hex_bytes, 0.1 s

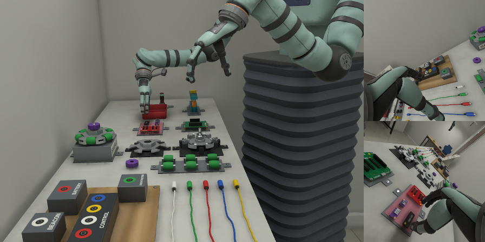R -143 341 1274, 1 100 0, -5 0 -100, 47, tips 12 10 104, 17 69 106, 3 70 105. L 57 128 755, 0 100 0, 86 0 51, 81, tips 13 10 103, 18 -89 104, 3 -90 105. Base. Camera 409, -1 29 96, 100 3 0

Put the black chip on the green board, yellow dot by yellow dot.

7F87FB84D80880F7EF638800800800800800800800800800800800800800800800000800800800800800800800800800800800800
